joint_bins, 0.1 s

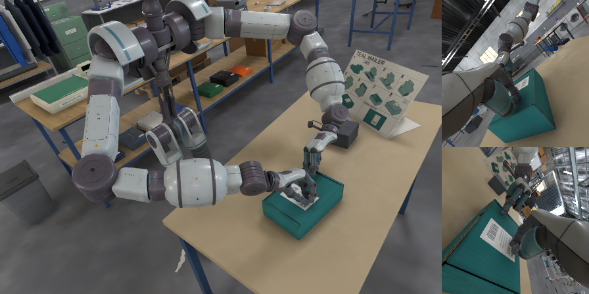R joints 67 44 -80 95 82 -23 -45, 715 -55 899, 42 17 -89, 17 95 27, 0, tips 18 51 153, 30 66 155, 6 67 155. L joints 87 43 -115 84 7 35 50, 670 72 890, 18 -52 -84, -1 85 -53, 0, tips 19 -55 147, 30 -65 154, 9 -55 78. Torso joints 556. Base. Camera 1049 -661 1673, -61 52 -60, 73 67 -17

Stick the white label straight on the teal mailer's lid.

126 130 128 132 120 128 136 0 129 136 125 128 122 126 128 125 127 128 128 128 128 128 128 128 0 128 129 128 128 126 128 128 128 128 128 128 128 128
